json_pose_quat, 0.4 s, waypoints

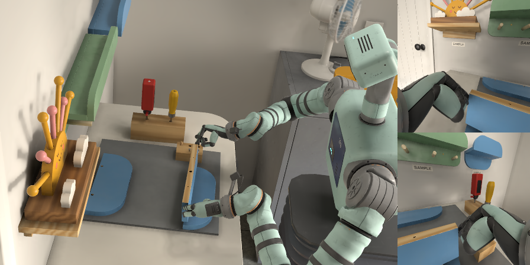R 476 -196 105, 58 41 -70, 68 -72 14, 0, tips 18 37 67, 16 38 104, 5 37 62. L 482 97 101, 59 -53 -61, -73 -67 -12, 0, tips 18 -37 67, 14 -41 105, 5 -37 62. Base. Camera 482 1256 1174, 0 -82 -57, -99 -7 11
{"right": {"position": [0.476, -0.196, 0.105], "rotation": [0.080, -0.848, -0.364, -0.376], "gripper": 0.000, "thumb": [0.018, 0.037, 0.067], "index": [0.016, 0.038, 0.104], "middle": [0.005, 0.037, 0.062]}, "left": {"position": [0.482, 0.097, 0.101], "rotation": [0.126, 0.810, -0.385, 0.423], "gripper": 0.000, "thumb": [0.018, -0.037, 0.067], "index": [0.014, -0.041, 0.105], "middle": [0.005, -0.037, 0.062]}, "base": [0.000, 0.000, 0.000]}

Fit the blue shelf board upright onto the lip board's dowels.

{"right": {"position": [0.476, -0.192, 0.105], "rotation": [0.083, -0.847, -0.365, -0.377], "thumb": [0.018, 0.038, 0.067], "index": [0.017, 0.029, 0.100]}, "left": {"position": [0.483, 0.092, 0.101], "rotation": [0.130, 0.809, -0.387, 0.423], "thumb": [0.018, -0.037, 0.068], "index": [0.017, -0.027, 0.099]}}
